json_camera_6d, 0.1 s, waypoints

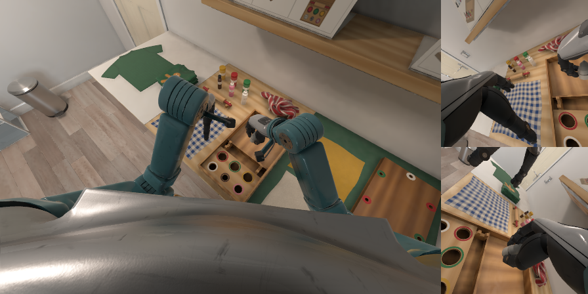R 122 -35 531, 5 39 92, -39 -84 38, 18, tips 17 30 125, 24 62 126, 7 62 125. L -38 -84 482, 0 45 89, -10 89 -45, 96, tips 15 12 123, 21 -106 124, 4 -106 125. Base. Camera 630, 0 -45 -89
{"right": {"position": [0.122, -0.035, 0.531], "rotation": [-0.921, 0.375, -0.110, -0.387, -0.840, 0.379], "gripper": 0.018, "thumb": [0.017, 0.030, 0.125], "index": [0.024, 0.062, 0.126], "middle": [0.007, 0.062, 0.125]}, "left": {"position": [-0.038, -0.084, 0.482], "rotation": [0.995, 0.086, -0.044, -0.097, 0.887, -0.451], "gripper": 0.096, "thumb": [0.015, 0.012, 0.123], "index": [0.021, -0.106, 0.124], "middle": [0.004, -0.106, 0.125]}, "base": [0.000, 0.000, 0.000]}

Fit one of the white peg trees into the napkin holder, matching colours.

{"right": {"position": [0.158, -0.027, 0.533], "rotation": [-0.951, 0.302, -0.073, -0.306, -0.867, 0.393], "gripper": 0.003, "thumb": [0.017, 0.037, 0.124], "index": [0.023, 0.056, 0.124], "middle": [0.006, 0.062, 0.124]}, "left": {"position": [-0.038, -0.084, 0.482], "rotation": [0.995, 0.086, -0.044, -0.097, 0.887, -0.451], "gripper": 0.096, "thumb": [0.015, 0.012, 0.123], "index": [0.021, -0.106, 0.124], "middle": [0.004, -0.106, 0.125]}, "base": [0.000, 0.000, 0.000]}
